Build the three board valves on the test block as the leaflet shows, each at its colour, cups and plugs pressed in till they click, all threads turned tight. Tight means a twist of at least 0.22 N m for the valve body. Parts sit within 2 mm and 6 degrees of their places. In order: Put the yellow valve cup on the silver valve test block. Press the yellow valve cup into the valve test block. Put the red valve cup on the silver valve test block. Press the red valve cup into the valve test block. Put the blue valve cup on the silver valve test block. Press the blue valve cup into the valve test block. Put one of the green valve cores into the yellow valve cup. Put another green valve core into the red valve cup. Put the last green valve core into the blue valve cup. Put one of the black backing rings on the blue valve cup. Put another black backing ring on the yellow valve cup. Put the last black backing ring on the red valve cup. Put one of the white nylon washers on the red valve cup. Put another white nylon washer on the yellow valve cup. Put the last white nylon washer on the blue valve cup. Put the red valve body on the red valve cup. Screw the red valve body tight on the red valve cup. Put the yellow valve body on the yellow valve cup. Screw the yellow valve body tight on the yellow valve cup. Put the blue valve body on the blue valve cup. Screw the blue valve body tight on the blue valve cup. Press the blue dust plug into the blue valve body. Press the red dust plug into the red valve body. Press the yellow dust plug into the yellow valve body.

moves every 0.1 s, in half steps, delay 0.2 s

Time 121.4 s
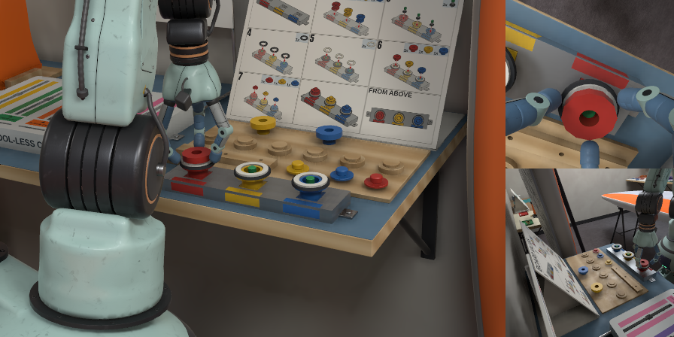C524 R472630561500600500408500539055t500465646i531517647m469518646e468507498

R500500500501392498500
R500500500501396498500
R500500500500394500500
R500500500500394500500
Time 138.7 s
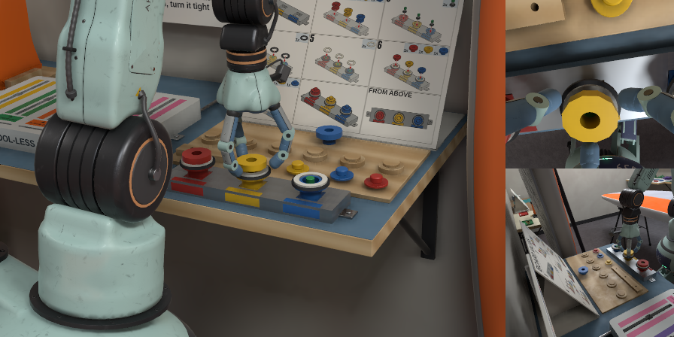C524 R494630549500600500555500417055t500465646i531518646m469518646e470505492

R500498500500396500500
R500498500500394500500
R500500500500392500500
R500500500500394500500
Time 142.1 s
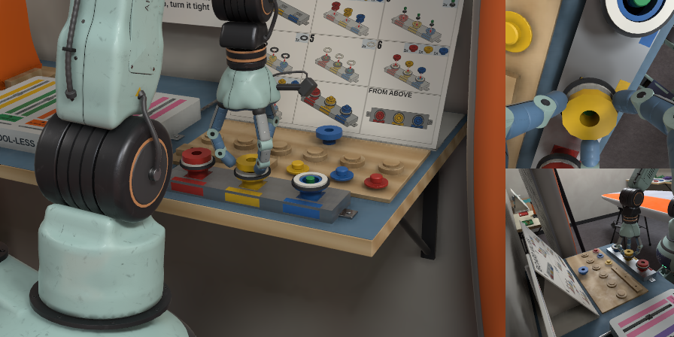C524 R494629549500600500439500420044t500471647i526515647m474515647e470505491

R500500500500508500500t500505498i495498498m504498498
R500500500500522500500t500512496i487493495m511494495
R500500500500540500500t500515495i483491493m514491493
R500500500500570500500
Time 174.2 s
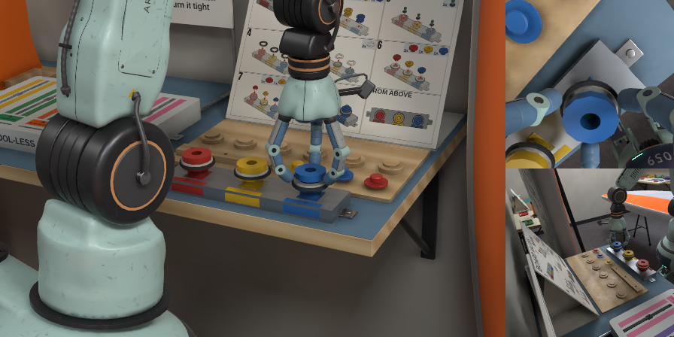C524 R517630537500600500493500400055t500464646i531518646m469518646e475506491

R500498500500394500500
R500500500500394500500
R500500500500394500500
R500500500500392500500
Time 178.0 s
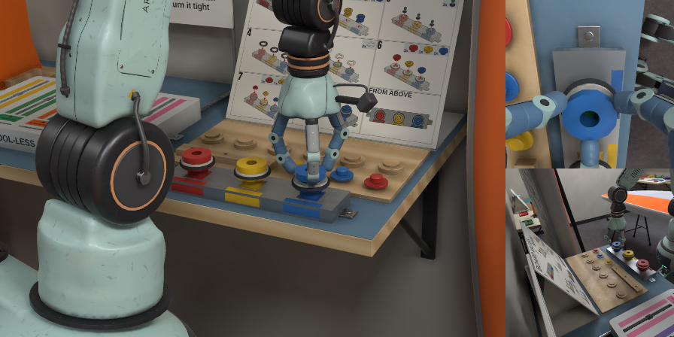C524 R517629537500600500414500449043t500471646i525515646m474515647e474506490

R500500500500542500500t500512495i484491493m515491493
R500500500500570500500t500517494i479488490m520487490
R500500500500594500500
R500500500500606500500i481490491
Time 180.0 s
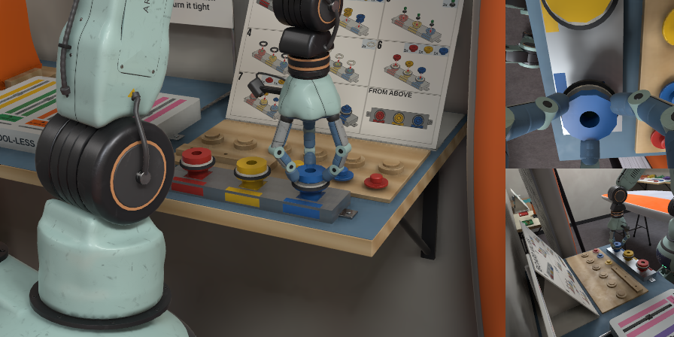C524 R517630537500600500596500528039t500472646i524514646m476514646e474506490

R500500500500606500500
R500500500500608500500
R500500500500608500500
R500500500500606500500
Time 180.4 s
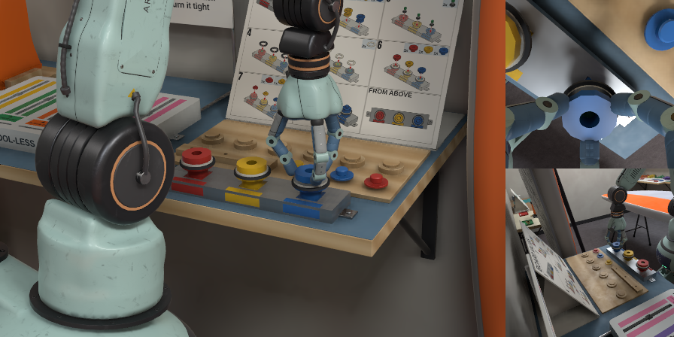C524 R517630537500600500587500451039t500472646i523514646m476514646e474506490

R500500500500608500500
R498500499500606500500
R498500499500608500500
R500500500500608500500
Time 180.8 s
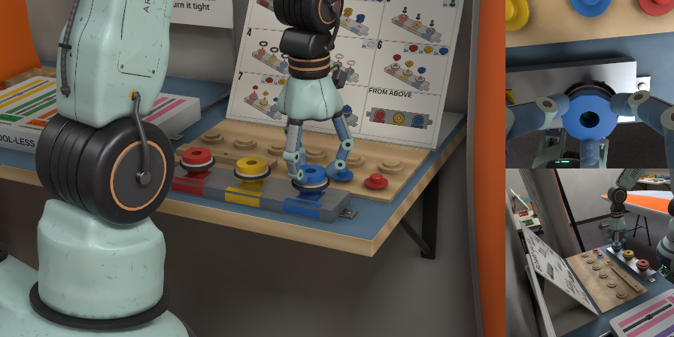C524 R517630537500600500526500403039t500472646i523514646m476514646e474506490

R500500500500600500500
R500500500500562500500
hold
hold
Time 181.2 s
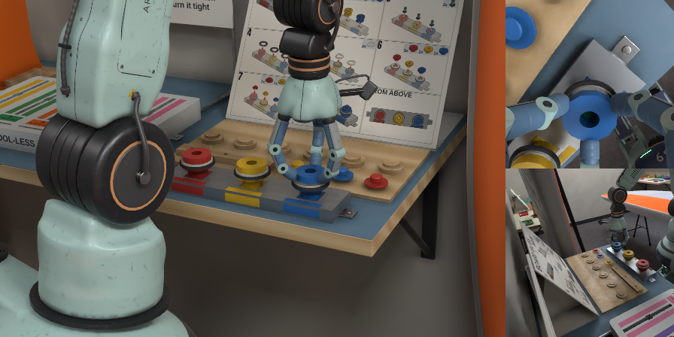C524 R517630537500600500454500411039t500472646i523514646m476514646e474506490

hold
Rt500507497i490494496m510493496
R500500500500498500500t500499500i500499500m501500500
R499500502500496500500t500498500i502501500m498501500
R499500502500492500500t500496500i503502500m497502500
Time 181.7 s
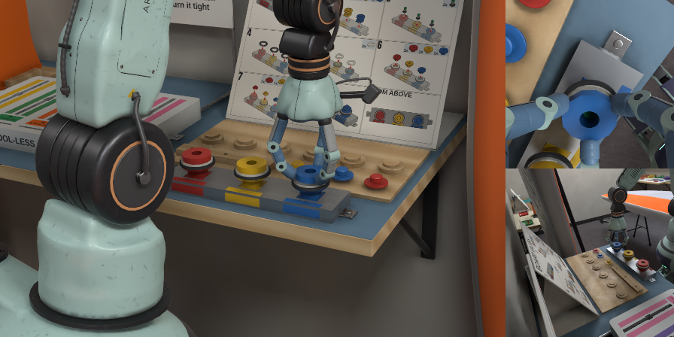C524 R517630537500600500451500413041t500471646i524514646m475514646e474506490

R500500500500474500500t500495500i505503500m495503500
R500500500500452500500t500495500i506503500m495503500
R500500500500426500500i504502500
R500500500500406500500
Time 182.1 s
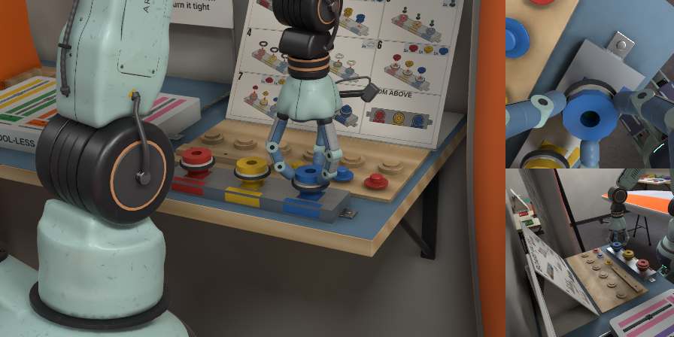C524 R517630537500600500469500405052t500466646i529517646m471517646e474506490

R500500500500396500500
R500500500500392500500
R500500500500394500500
R500500500500394500500
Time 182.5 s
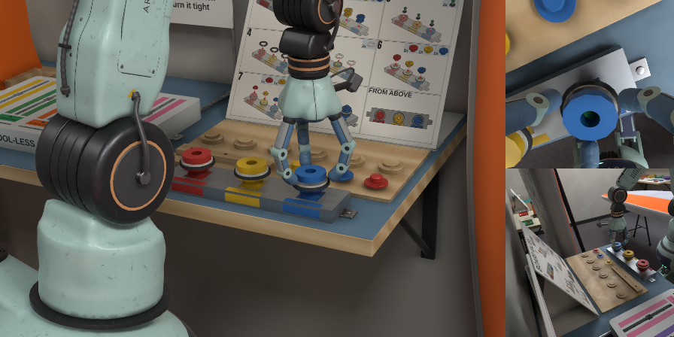C524 R517630537500600500533500406055t500465646i531518646m469518646e474506490

R500500500500394500500
R500500500500394500500
R500500500500394500500
R500500500500396500500
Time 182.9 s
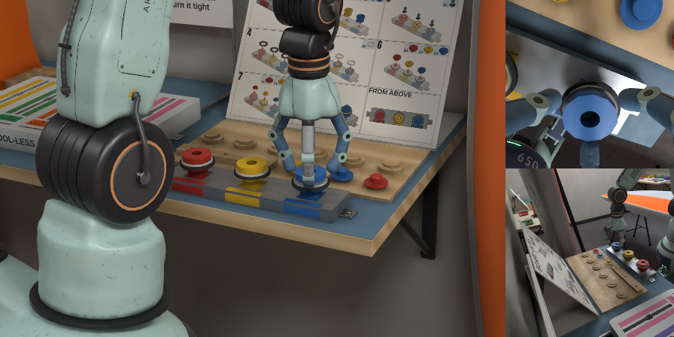C524 R517630537500600500591500458055t500465646i531518646m469518646e474506491

R500500500500394500500
R500500500500394500500
R500500500500392500500
R500500500500392500500
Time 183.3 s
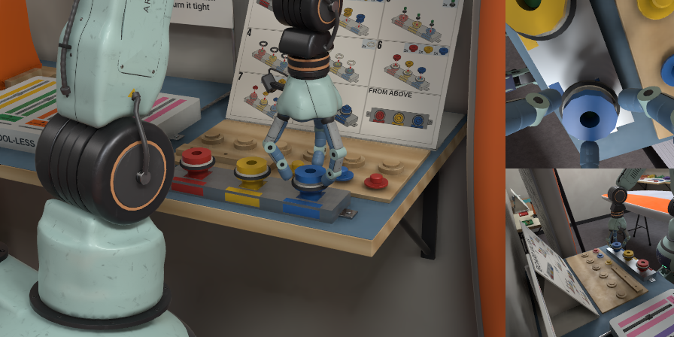C524 R517630537500600500594500535055t500465646i531518646m469518646e474506490

R500500500500394500500
R500500500500394500500
R500500500500394500500
R500500500500394500500
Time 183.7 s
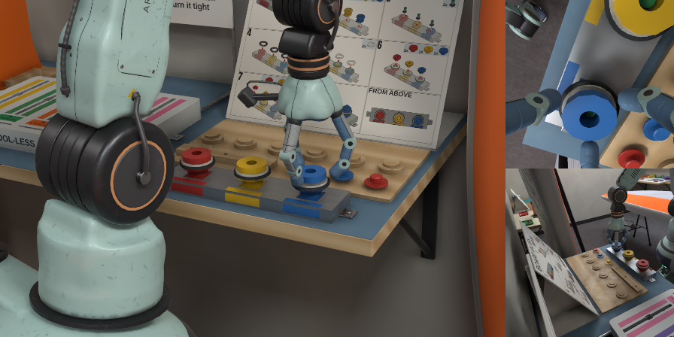C524 R517630537500600500531500595055t500465646i531518646m469518646e474506490

R500500500500394500500
R500500500500394500500
R500500500500392500500
R500500500500394500500
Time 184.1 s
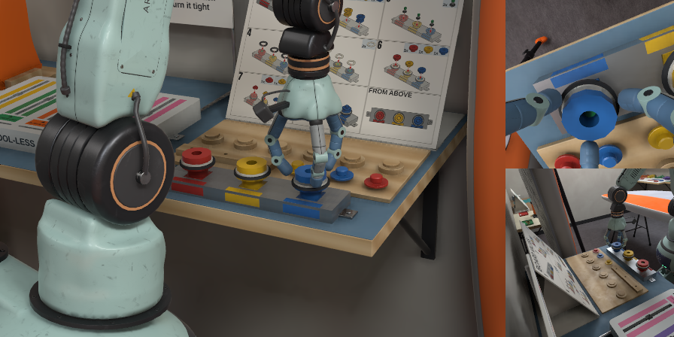C524 R517630537500600500454500589055t500465646i531518646m469518646e474506490

R500500500500394500500
R500500500500394500500
R500500500500392500500
R500500500501394498500
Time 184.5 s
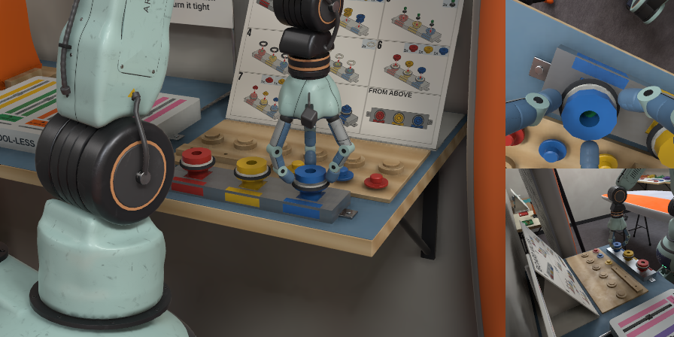C524 R517630537500600500408500538055t500465646i531518646m469518646e475506491

R500500500501394498500
R500500500500402500500
R500500500500438500500
R500500500500476500500
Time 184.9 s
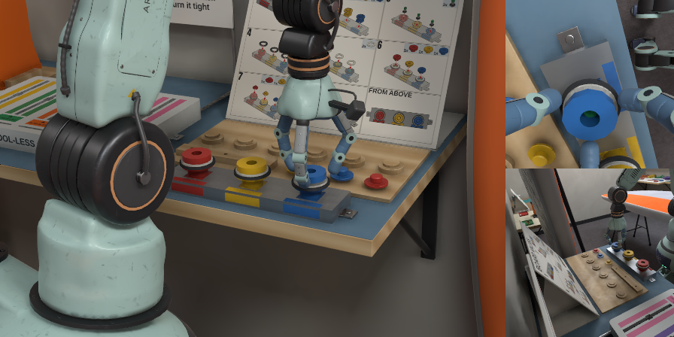C524 R517630537500600500408500461055t500465646i531518646m469518646e474506491

hold
hold
R500500500500502500500t500503500i496498500m504498500
R500500500500504500500
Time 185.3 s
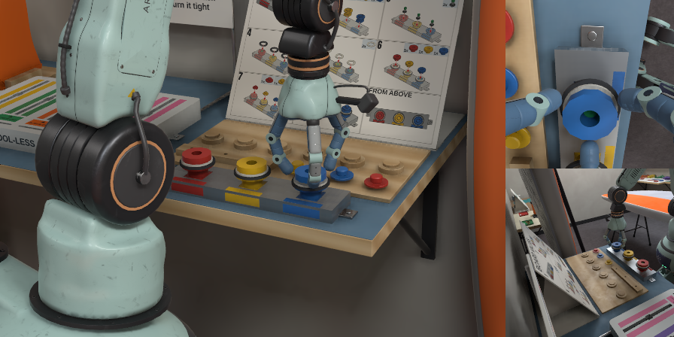C524 R517630537500600500417500445055t500465646i531518646m469518646e474506490

R500500500500504500500t500504500
R500500500500504500500t500503500i497498500m504498500
Rt500503500i497498500m504498500
R500500500500506500500t500503500i497498500m504498500
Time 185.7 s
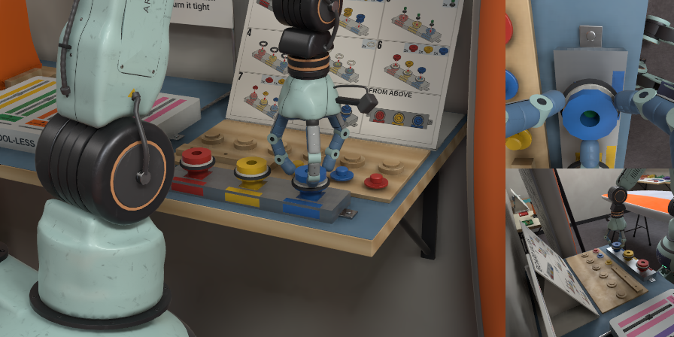C524 R517630537500600500415500447045t500469646i526516646m474515646e474506490

R500500500500522500500t500503500i497498500m504498500
R500500500500542500500t500499501i499499500m501499500
R500500500500570500500t500505499i491496497m508494497
R500500500500594500500t500512496i483492493m515490493
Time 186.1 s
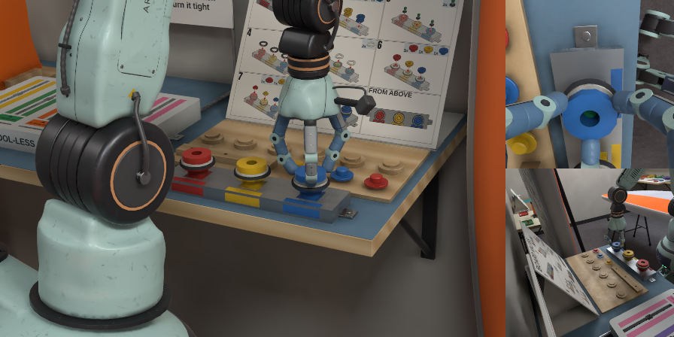C524 R517630537500600500405500468043t500470647i526514647m476515647e474506490

R500500500500604500500t500516494i479490491m520487490
R500500500500606500500t500515494i480490491
R500500500500606500500
R500500500500608500500
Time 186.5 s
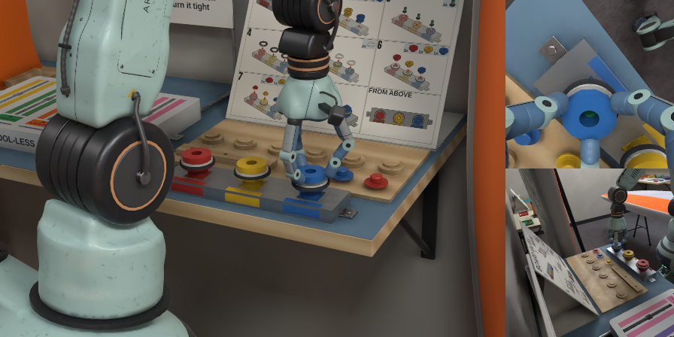C524 R517630537500600500410500544039t500472646i524513646m476514646e474506490

R500500500500606500500
R500500500500606500500
R500500500500608500500
R500500500500606500500
